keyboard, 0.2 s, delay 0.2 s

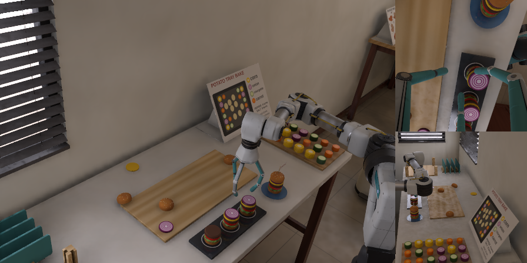R 260 1016 1196, 0 100 0, 46 0 -89, 67, tips 0 -40 199, 34 20 199, -35 20 199. Base. Camera 1113, 5 54 84, 100 -9 0

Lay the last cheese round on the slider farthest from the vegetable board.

> a35 f15 w14 e7
